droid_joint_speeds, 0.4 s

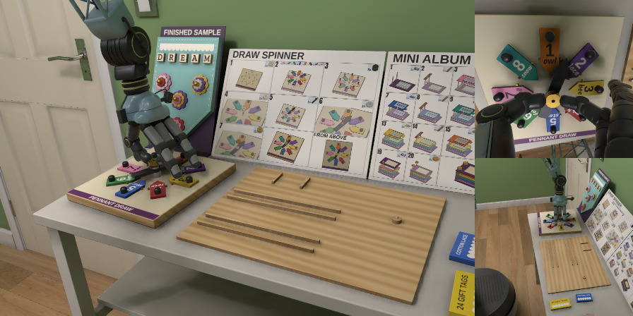R joints -12 55 -13 102 11 26 101, 712 -7 59, -2 -10 -99, -29 -95 11, 22, tips 0 -25 158, 30 106 171, 0 20 159, -30 106 171. Torso joints 638. Camera -135 -589 495, 84 36 -40, 36 -93 -8

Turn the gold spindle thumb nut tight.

[-0.18, 0.09, -0.33, -0.10, 0.70, 0.32, 1.34, 0.95, 0.000, 0.000, 0.000, 0.000, 0.000, 0.000, 0.000, 0.000, 0.000, 0.000, 0.000, 0.000, -0.003]
